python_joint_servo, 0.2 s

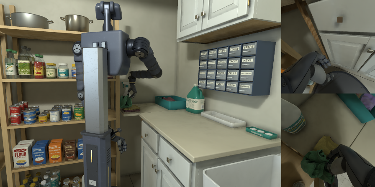R joints 60 11 -79 76 62 -87 114, 500 36 1038, -39 48 -79, 50 -61 -62, 0, tips 15 42 122, 21 57 125, 4 56 124, -13 52 122, -27 55 110. L joints -2 1 -85 41 -72 -30 143, 139 -68 675, -13 -35 -93, -98 18 7, 25, tips 15 -27 124, 21 -67 125, 4 -67 125, -12 -67 122, -28 -69 109. Torso joints 940. Base. Camera -946 -546 1286, 95 30 -13, 30 -95 1
right.servo_j([1.050, 0.198, -1.378, 1.334, 1.076, -1.516, 1.984])
right.gripper.move(0.000)
right.move_thumb(0.015, 0.042, 0.122)
right.move_index(0.021, 0.057, 0.125)
right.move_middle(0.004, 0.056, 0.124)
right.move_ring(-0.013, 0.052, 0.122)
right.move_little(-0.027, 0.055, 0.110)
left.servo_j([-0.043, 0.026, -1.476, 0.718, -1.254, -0.524, 2.500])
left.gripper.move(0.025)
left.move_thumb(0.015, -0.027, 0.124)
left.move_index(0.021, -0.067, 0.125)
left.move_middle(0.004, -0.067, 0.125)
left.move_ring(-0.012, -0.067, 0.122)
left.move_little(-0.028, -0.069, 0.109)
torso.move(0.940)
base.move(0.000, 0.000, 0.000)

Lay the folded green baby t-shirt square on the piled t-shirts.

right.servo_j([1.040, 0.219, -1.374, 1.299, 1.091, -1.482, 1.940])
right.move_thumb(0.017, 0.050, 0.119)
right.move_index(0.021, 0.051, 0.123)
right.move_middle(0.004, 0.055, 0.124)
left.servo_j([-0.043, 0.026, -1.475, 0.719, -1.253, -0.524, 2.499])
left.move_index(0.021, -0.066, 0.126)
left.move_little(-0.028, -0.069, 0.110)
